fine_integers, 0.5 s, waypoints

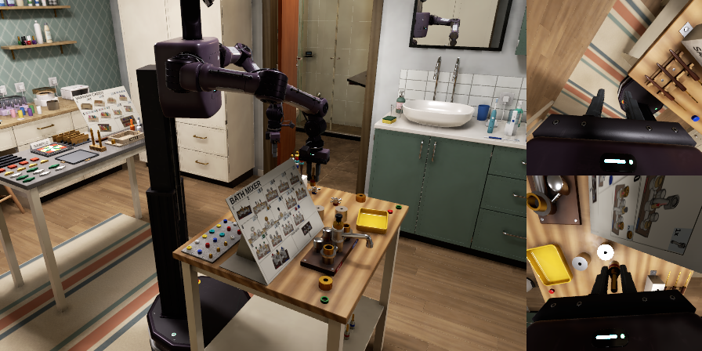R 517 -45 177, 0 0 -100, -95 30 0, 21. L 324 397 111, 0 0 -100, 16 -99 0, 35. Base. Camera 494 -1507 814, -11 91 -40, 99 12 -1
51659,-4502,17681,18599,-25308,-4,2091,32375,39737,11129,-31310,-2536,25,3500,0,0,0

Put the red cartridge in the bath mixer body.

54764,-23367,17795,18588,-25289,12,1598,32354,39805,11111,-31315,-2543,14,3500,-17,0,1
